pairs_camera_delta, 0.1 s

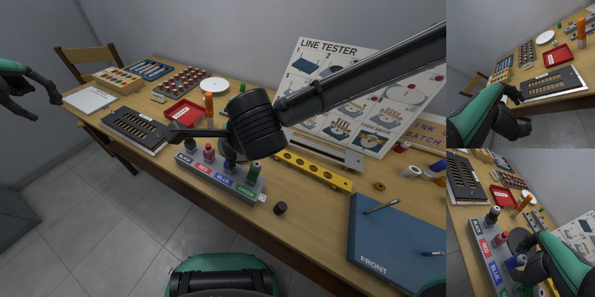R 19 19 385, 0 64 77, -3 -77 64, 36, tips 15 21 125, 24 72 126, 7 73 125, -10 41 61, -22 40 55. L -438 -101 362, 0 62 78, -16 77 -62, 47, tips 15 -16 124, 24 -77 125, 7 -78 126, -10 -40 66, -21 -39 60. Base. Camera 428, 1 -63 -78

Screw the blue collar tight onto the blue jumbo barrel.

R: position x=+1 y=+0 z=+0 rotation rx=+0.1 ry=-16.4 rz=-19.5 thumb thumb_x=+0 thumb_y=+0 thumb_z=+0 index index_x=+0 index_y=+0 index_z=+0 middle middle_x=+0 middle_y=+0 middle_z=+0 ring ring_x=+0 ring_y=+0 ring_z=+2 little little_x=+0 little_y=+0 little_z=+2 | L: position x=+0 y=+0 z=+1 rotation rx=+0.0 ry=-0.1 rz=+0.0 grip=+1 thumb thumb_x=+0 thumb_y=-1 thumb_z=-1 index index_x=+0 index_y=+0 index_z=+0 middle middle_x=+0 middle_y=+0 middle_z=+0 ring ring_x=+0 ring_y=+0 ring_z=+0 little little_x=+0 little_y=+0 little_z=+0 | base forward=+0 left=+0 turn_left=+0.0
